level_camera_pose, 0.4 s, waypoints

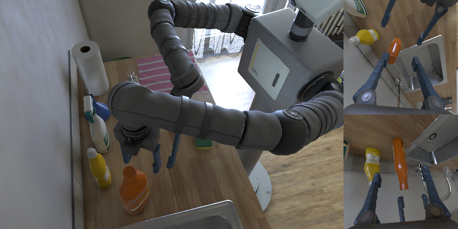R -57 743 407, -42 71 -57, 81 0 -59, 124. L -79 665 337, 0 100 0, 94 0 -33, 71. Camera 1866, 0 80 60, 100 0 0
R486686352458571443581500441124 L480666334500600500594500467071

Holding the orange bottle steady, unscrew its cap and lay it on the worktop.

R484690349 L478667333500600500593500464071
